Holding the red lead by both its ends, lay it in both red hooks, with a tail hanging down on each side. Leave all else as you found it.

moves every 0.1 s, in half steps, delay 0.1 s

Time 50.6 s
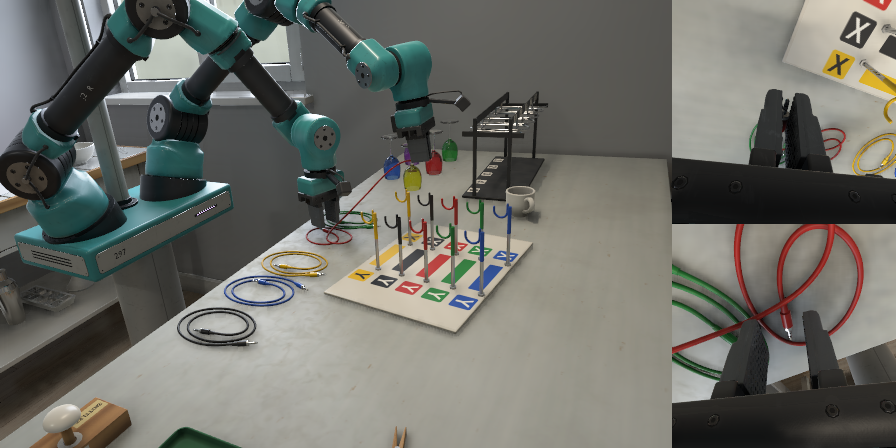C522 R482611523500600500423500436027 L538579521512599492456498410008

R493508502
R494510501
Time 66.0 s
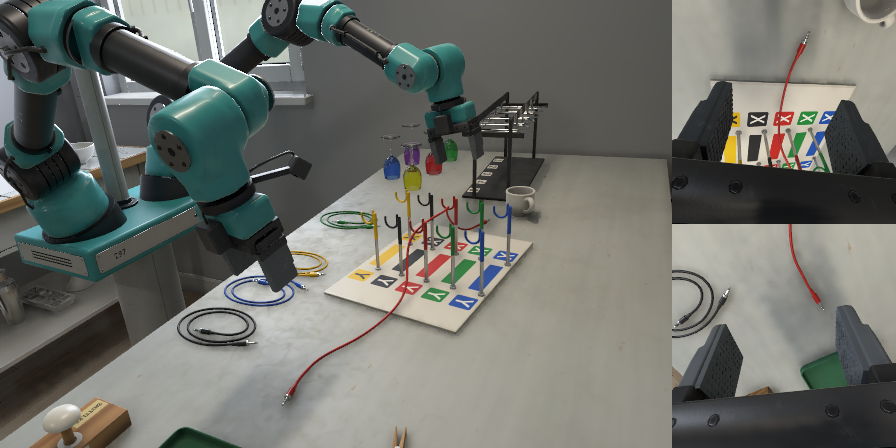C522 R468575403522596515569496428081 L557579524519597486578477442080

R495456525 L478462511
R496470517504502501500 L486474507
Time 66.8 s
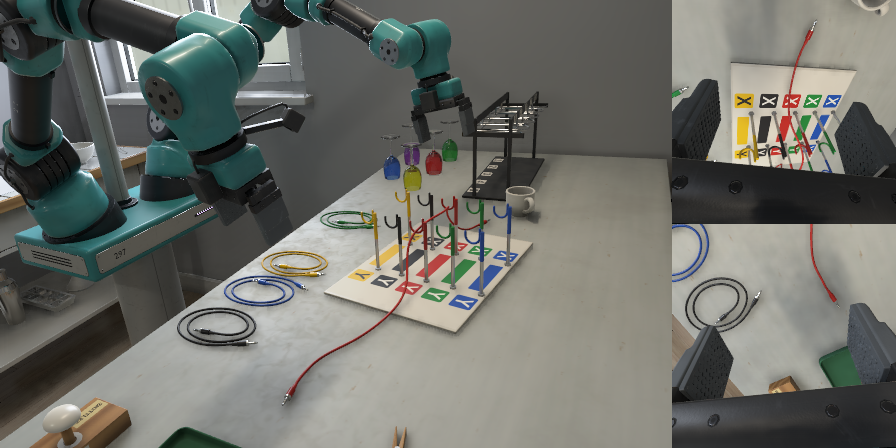C522 R466564409521596519566500425094 L552569527518597486578477442094

hold
hold
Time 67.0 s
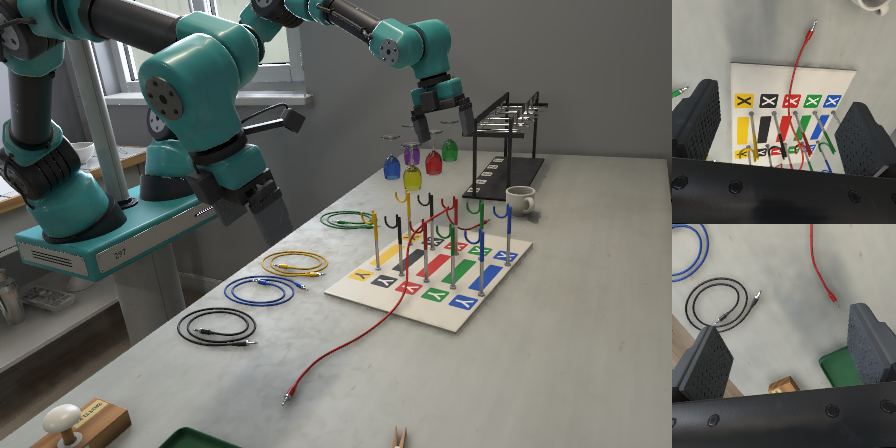C522 R466564409521596519566500425094 L552569527518597486578477442094

hold
hold
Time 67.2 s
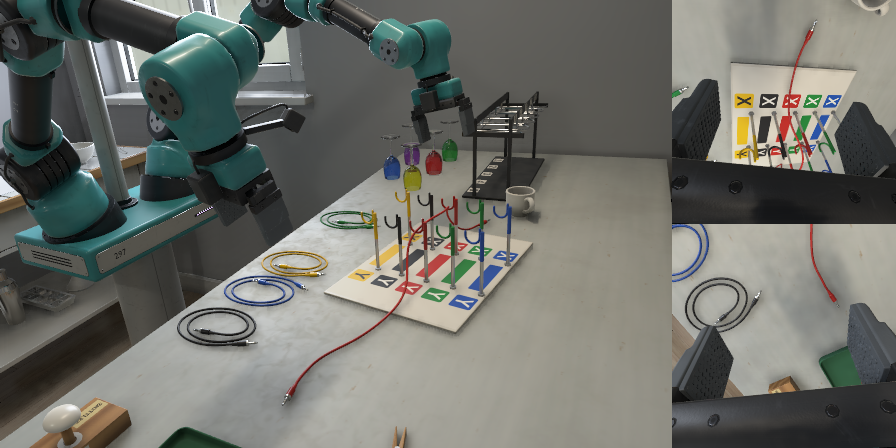C522 R466564409521596519566500425094 L552569527518597486578477442094

hold
hold
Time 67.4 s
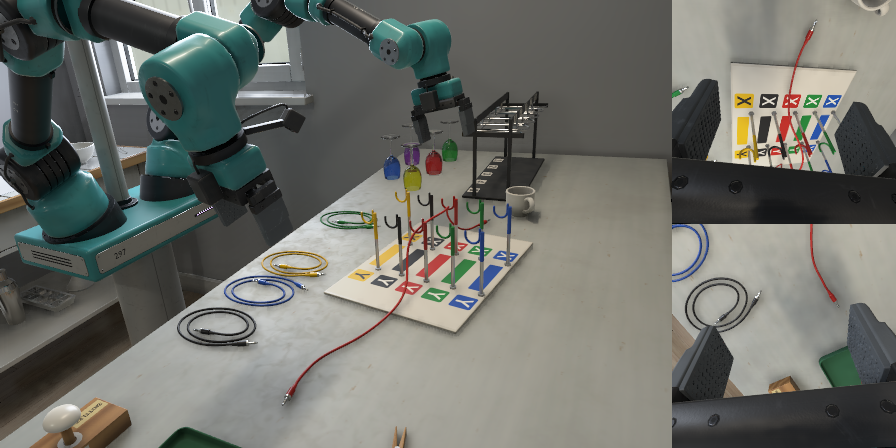C522 R466564409521596519566500425094 L552569527518597486578477442094

done
